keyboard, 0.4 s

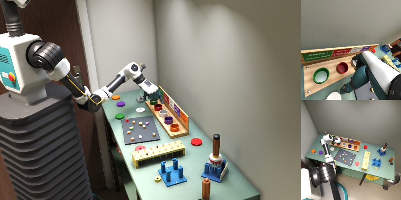R -28 787 1529, 6 99 11, 88 0 -47, 70, tips 15 -12 123, 15 103 124, 6 43 75, -10 40 66, -21 39 60. Base. Camera 873, -3 46 89, 100 6 0

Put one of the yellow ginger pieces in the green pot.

> f2 s29 k1 q1 x25 thumb -1 18 1 index 0 -18 2
